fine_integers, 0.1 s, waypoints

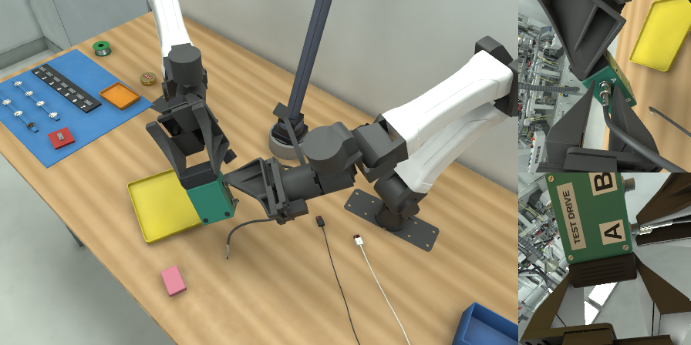R 321 0 199, 78 62 3, -58 72 39, 60. L 288 46 191, 57 -72 -39, -48 8 -87, 24. Camera 621 315 719, -54 -35 -77, -56 83 2
32112,35,19912,-2163,15880,8407,5978,28754,4614,19074,-11842,21653,-16199,2407

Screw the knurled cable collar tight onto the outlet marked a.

32110,37,19912,-2100,15922,8268,4971,28850,4870,18936,-14913,20953,-16958,2404
